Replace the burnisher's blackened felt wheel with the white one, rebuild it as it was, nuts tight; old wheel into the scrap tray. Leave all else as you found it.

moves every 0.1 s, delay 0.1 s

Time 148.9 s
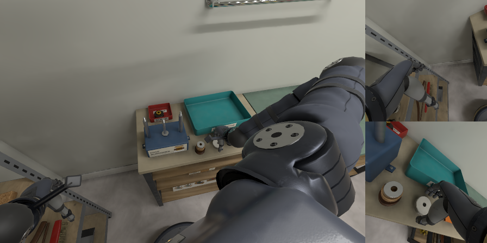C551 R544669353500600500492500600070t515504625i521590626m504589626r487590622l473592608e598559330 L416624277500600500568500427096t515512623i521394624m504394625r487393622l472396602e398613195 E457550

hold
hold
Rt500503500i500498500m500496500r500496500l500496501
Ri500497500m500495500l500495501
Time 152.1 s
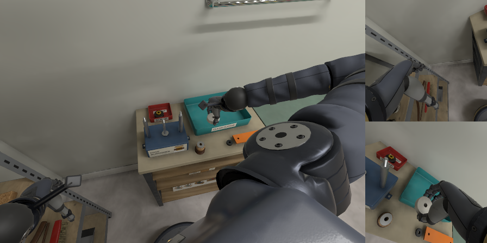C550 R531628366500600500478500597048t515512625i521575625m504576625r488568622l472570610e606545319 L416624277500600500568500427096t515512623i521394624m504394625r487393622l472396602e398613196 E457550

R464467516500493500500
R460471513499493500500
R457474509500493500500
R454479502500494500500
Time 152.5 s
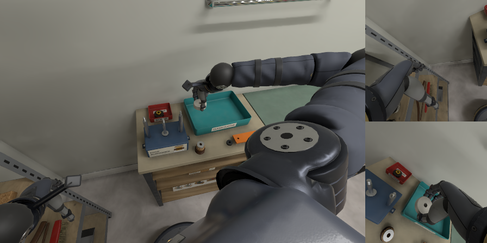C550 R513615372500600500467500594048t515512625i521575625m504576625r488568622l472570610e599553328 L416624277500600500568500427096t515512623i521394624m504394625r487393622l472396602e398613196 E457550

R453483495500494500500t502519497
R452489488500494500500
R453496482501494500500
R456505476501495501500
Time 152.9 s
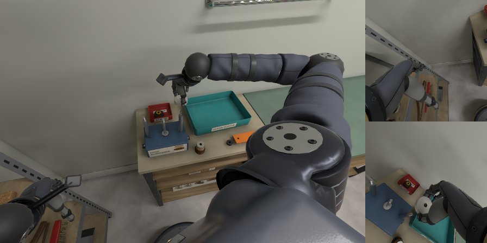C550 R493610367500600500459500591048t516512624i521575625m504576625r488568622l472570610e584563340 L416624277500600500568500427096t515512623i521394624m504394625r487393622l472396602e398613196 E457550

R462512473500496501500
R472520476e472516512
R482525482500499500500
R492521490
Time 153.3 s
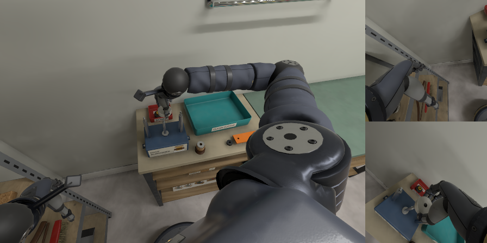C550 R480618357500600500455500589048t516512624i521575625m504576625r488568622l472570610e572570346 L416624277500600500568500427096t515512623i521394624m504394625r487393622l472396602e398613196 E457550

R498515497
R500507500
hold
hold
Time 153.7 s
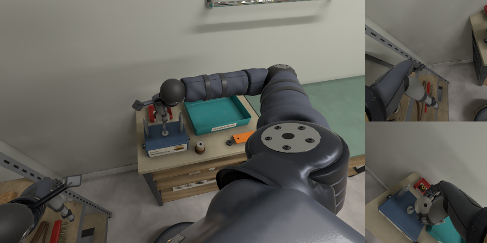C550 R479622356500600500455500589048t516512624i521575625m504576625r488568622l472570610e571572346 L416624277500600500568500427096t515512623i521394624m504394625r487393622l472396602e398613196 E457550

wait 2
R500501501
R500502502
R500504501
R500506500
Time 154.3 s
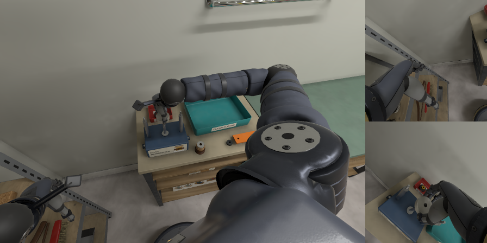C550 R479623357500600500455500589048t516512624i521575625m504576625r488568622l472570610e571572346 L416624277500600500568500427096t515512623i521394624m504394625r487393622l472396602e398613195 E457550

R500512500
R500518500
R500523500
R500526499
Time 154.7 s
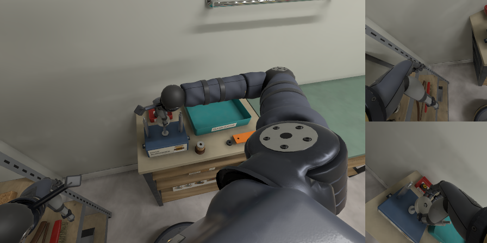C550 R479630357500600500455500589048t516512624i521575625m504576625r488568622l472570610e571575345 L416624277500600500568500427096t515512623i521394624m504394625r487393622l472396602e398613196 E457550

R500527499
R500527500
R500527500
R500525500
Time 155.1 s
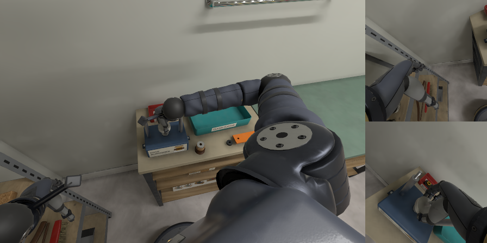C550 R479641357500600500455500589048t516512624i521575625m504576625r488568622l472570610e570579344 L416624277500600500568500427096t515512623i521394624m504394625r487393622l472396602e398613195 E457550

R500519500
R500513499
R500506500e498499501
hold
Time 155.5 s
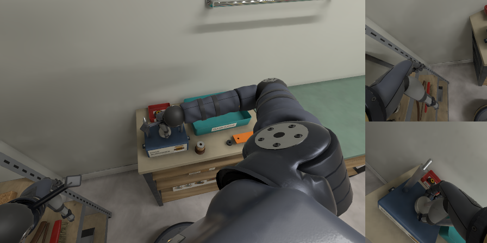C550 R479649357500600500455500589048t516512624i521575625m504575625r488568622l472570610e569582344 L416624277500600500568500427096t515512623i521394624m504394625r487393622l472396602e398613195 E457550

R500500500
hold
Rt500514499i500492499m500494499
Rt500505500i500497500m500498500
Rt500499500i500501500m500501500r500501500l500501500
Rt500498500i500502500m500502500r500503500l500503500
R500501500t500497500i500503500m500503500r500504500l500504500
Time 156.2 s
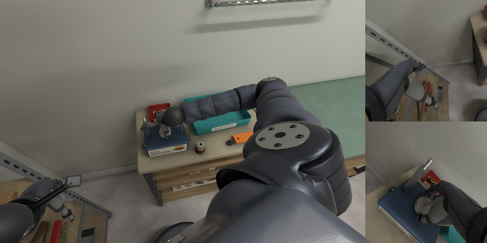C550 R479649357500600500455500589052t516509624i521576626m504577625r487569622l472571610e569582344 L416624277500600500568500427096t515512623i521394624m504394625r487393622l472396602e398613195 E457550

Rt500496500i500504500m500504500r500505500l500505500
Rt500491500i500513500m500512500r500519500l500517499
Rt500495500r500517500
Rt499498500r500514499
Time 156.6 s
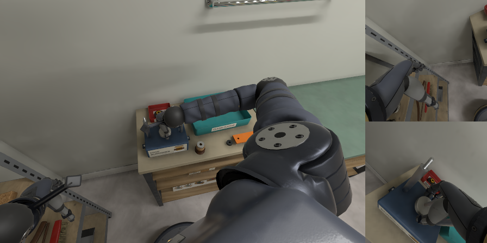C550 R479649357500600500455500589069t516502625i521587626m504587626r487585622l472586609e569582344 L416624277500600500568500427096t515512623i521394624m504394625r487393622l472396602e398613195 E457550

Rl501503500
hold
Rt500501500r500501500l501500500
R500498500l500502499
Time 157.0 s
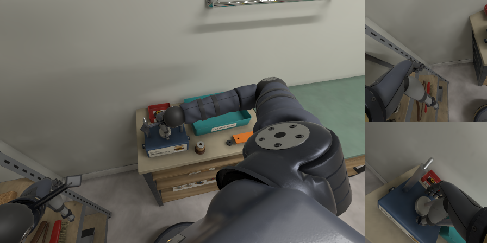C550 R479649357500600500455500589071t515503624i521590626m504589625r487590621l473589609e569582344 L416624277500600500568500427096t515512623i521394624m504394625r487393622l472396602e398613195 E457550

R500490500
R500481500
R500470499
R500462500l499504499
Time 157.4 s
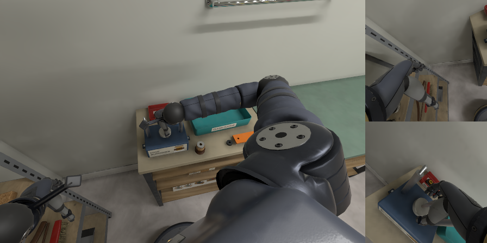C550 R479641357499600500455500589070t515504624i521590626m504589625r487590621l474588609e570579344 L416624277500600500568500427096t515512623i521394624m504394625r487393622l472396602e398613195 E457550

R500461500
R500464500
R500473500
R500483500
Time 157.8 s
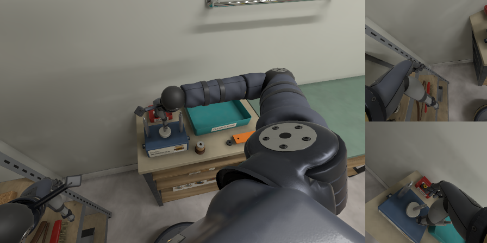C550 R479627357499600500455499589070t515504624i521590626m504589625r487590621l473592608e571575345 L416624277500600500568500427096t515512623i521394624m504394625r487393622l472396602e398613196 E457550

R500493499
R500498500
hold
hold
R499493504t500508500i500493500m500492500r500491500l500492501
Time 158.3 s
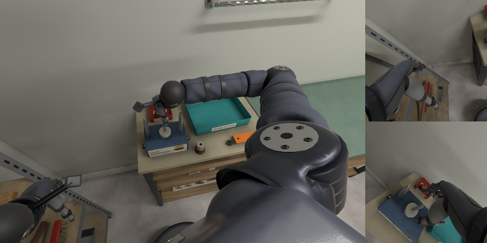C550 R479624357500600500455500589070t515504624i521590626m504589625r487590621l473592608e571573346 L416624277500600500568500427096t515512623i521394624m504394625r487393622l472396602e398613195 E457550

R497487509500502500500t500512500i500489500m500488500r500488500l500488501
R494491522500508500500t500512500i500489500m500488500r500488500l500488500
R490501534500513500500t500511500i500489500l500491500e481502507
R488511542500519500500t500503500i500495500m500495500r500495500l500496500
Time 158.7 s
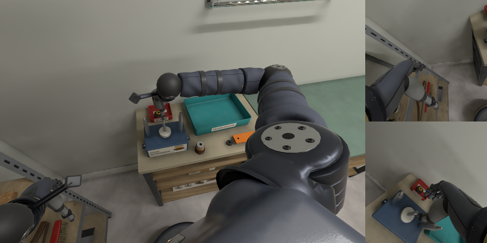C550 R476621366500600500465500594046t515516625i521577626m504577625r487578622l473578609e566573348 L416624277500600500568500427096t515512623i521394624m504394625r487393622l472396602e398613196 E457550

R487520544500524500500t500502500i500495500m500496500r500496500l500498500
R488525542500527500500t500503499i500496499m500498499l500499500
R489528539500528500500t501522495i499487497m500494498
R490531535501528500500t500505499i500497499m500498499
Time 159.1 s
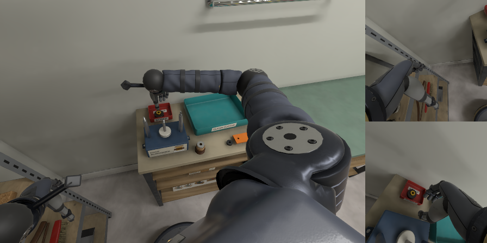C551 R471629382499600499498501600037t515520624i521572625m504574625r487574622l473576609e555578349 L416624277500600500568500427096t515512623i521394624m504394625r487393622l472396602e398613196 E457550

R491534533501528500500t500497501i500503501m500500501
R491539532501527500500e455516495
R492543529501525500500e453516492
R494542521501519500500e459515490
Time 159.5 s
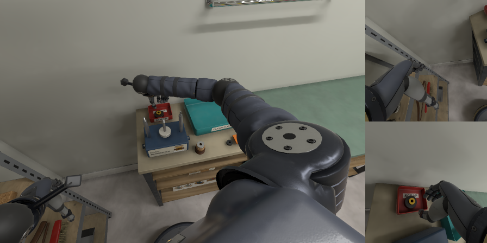C550 R467648398499600499542501591036t515521624i521572626m504573625r487574622l473575609e532587347 L416624277500600500568500427096t515512623i521394624m504394625r487393622l472396602e398613195 E457550

R497538514500513500500
R499528507501507500500
R500518502
R500509500
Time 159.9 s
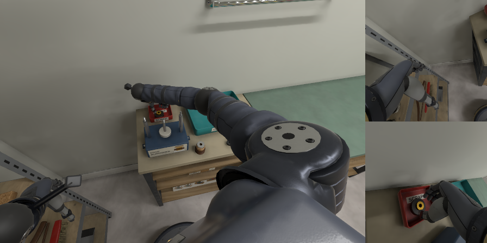C550 R466660402499600499553501584037t515521624i521572626m504573626r487574622l473575609e522592343 L416624277500600500568500427096t515512623i521394624m504394625r487393622l472396602e398613195 E457550

hold
hold
R500500500
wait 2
R500505500
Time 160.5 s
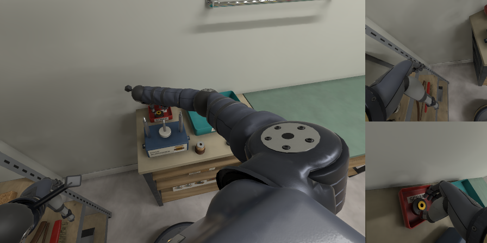C550 R466661402499600500553500585037t515521624i521572626m504573626r487574622l473575609e521592343 L416624277500600500568500427096t515512623i521394624m504394625r487393622l472396602e398613195 E457550

R500510500
R500510500
R499508500
R500504500
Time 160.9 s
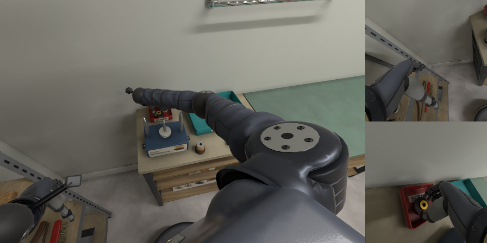C550 R466665403499600500553501585037t515521624i521572626m504573626r487574622l473575609e520594342 L416624277500600500568500427096t515512623i521394624m504394625r487393622l472396602e398613195 E457550

hold
hold
hold
R500500500t500505500i500494500m500495500r500495500l500496500
hold
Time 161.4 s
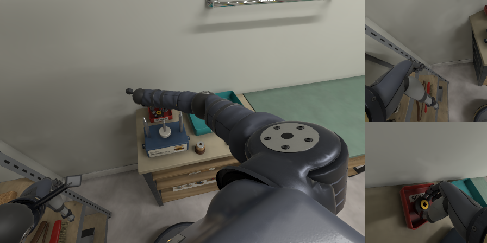C550 R466665403499600500553500585037t515521624i521572626m504573625r487574622l473575609e520594342 L416624277500600500568500427096t515512623i521394624m504394625r487393622l472396602e398613195 E457550

Rt500505500i500494500m500494500r500495500l500496500
Rt500505500i500494500m500494500r500495500l500495500
Rt500504500i500494500m500494500r500495500l500495500
Rt500505500i500494500m500494500r500495500l500495500
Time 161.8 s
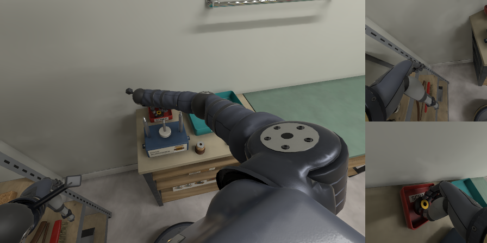C550 R466665403499600500553500585023t515527625i521565626m504565626r487566622l472568609e520594342 L416624277500600500568500427096t515512623i521394624m504394625r487393622l472396602e398613196 E457550

Rt500502499i500497499m500499499r500492500l500492500
Rt500509498i500496499m500499499
Rt501514496i499494497m500498498
Rt501516496i499493498m500496499
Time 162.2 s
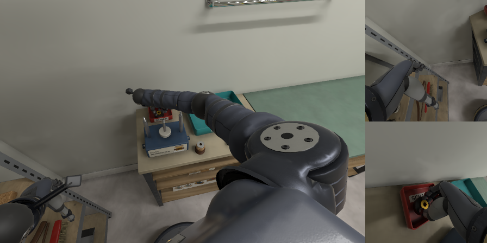C550 R466665403499600500553500585021t515528624i521563626m504564626r487558622l472561609e520594342 L416624277500600500568500427096t515512623i521394624m504394625r487393622l472396602e398613196 E457550

R500496500i499491497m501494498r500499500l500498500
R500487500r500499500
R502476496500497500500i500490497
R504466488499492500500
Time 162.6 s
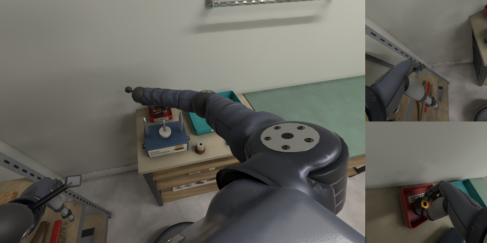C551 R466660402499600500552500586020t515529624i521564626m504564626r487557622l472559609e523592344 L416624277500600500568500427096t515512623i521394624m504394625r487393622l472396602e398613195 E457550

R506460480499486500500e538485513
R508459474500480500500e544482512
R510462470500476500500e545483509
R510465469499475500500e543483505
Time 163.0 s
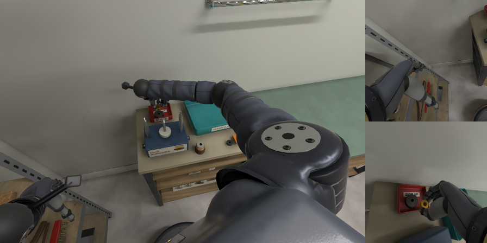C550 R469642391499600500526500597020t515529624i522563626m504564626r487557622l472559609e541585348 L416624277500600500568500427096t515512623i521394624m504394625r487393622l472396602e398613196 E457550

R509468468499474500500e539483502
R509470468500473500500e537482500
R510471466500474500500
R510471464499474500500
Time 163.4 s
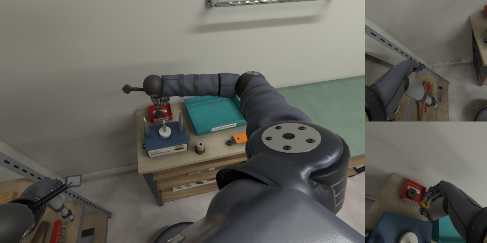C550 R473631379500600500492500600020t515529624i522563626m504564626r487557622l472559609e554580349 L416624277500600500568500427096t515512623i521394624m504394625r487393622l472396602e398613195 E457550

R511473462499476500500
R511477461499480500500
R510486466499485500500
R507498474500491500500
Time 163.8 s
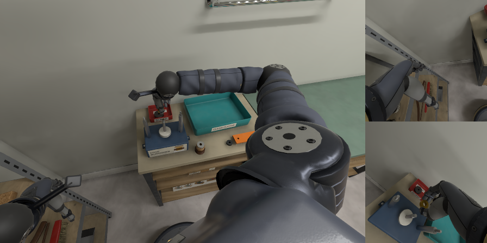C550 R478620361500600500458500591020t515529624i522563626m504564626r487557622l472559609e570572346 L416624277500600500568500427096t515512623i521394624m504394625r487393622l472396602e398613196 E457550

R504507483
R502511492499499500500
R501510498
hold
